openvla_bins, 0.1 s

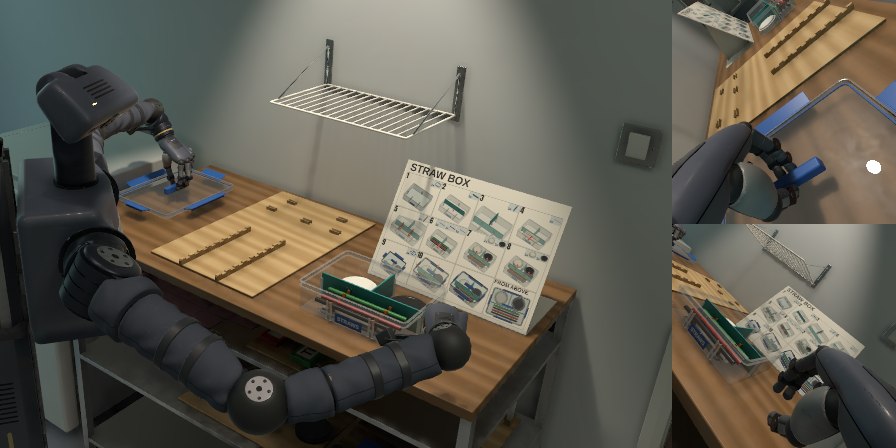R 179 221 1406, 1 57 82, 13 -81 57, 20, tips 15 29 125, 24 65 125, 6 64 125, -10 40 66, -22 39 59. L -463 -116 2177, -6 90 43, -84 -28 46, 10, tips 15 -33 124, 24 -58 125, 6 -58 125, -9 -40 59, -21 -40 54. Base. Camera 1705, 6 -90 -43

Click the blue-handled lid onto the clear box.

128 128 128 128 128 128 54 128 128 128 128 128 128 128 128 128 128 128 128 128 128 128 129 113 120 128 128 128 0 128 128 128 128 128 128 128 128 128 128 128 128 128 128 128 128 128 128
